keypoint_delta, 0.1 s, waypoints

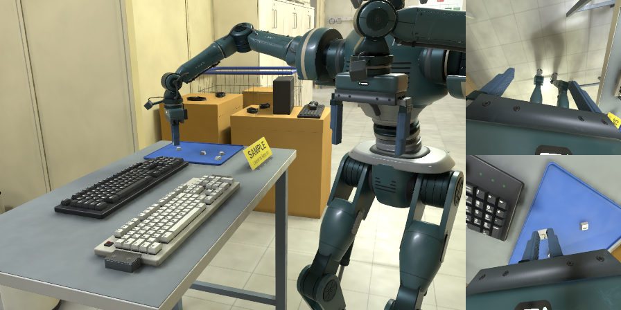R -212 355 1437, 0 100 0, -31 0 95, 17. L 233 191 725, 0 100 0, -72 0 70, 110. Base. Camera 419, -1 28 96, 100 3 0

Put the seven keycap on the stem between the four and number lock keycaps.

R510496466507501506496501491 L500500500 B500500500
